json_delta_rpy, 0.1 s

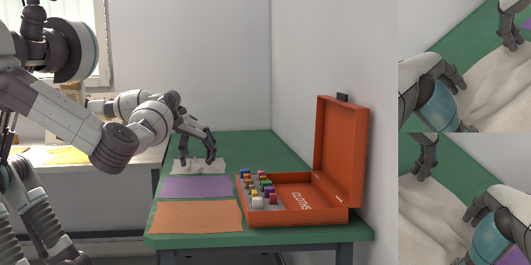R 424 467 46, 1 1 -100, 81 58 2, 78, tips 21 9 154, 30 107 154, 6 108 155. L 357 627 46, 1 0 -100, -97 -26 -1, 76, tips 21 -10 153, 30 -106 154, 6 -107 154. Camera 1138 -1027 461, -42 89 -18, 91 42 -4

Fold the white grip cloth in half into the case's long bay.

{"right": {"rotation": {"roll": 0.0, "pitch": 0.2, "yaw": 0.0}, "grip": 0.66}, "left": {"position": {"x": 0.4, "y": 0.1, "z": -0.5}, "grip": 0.65}}
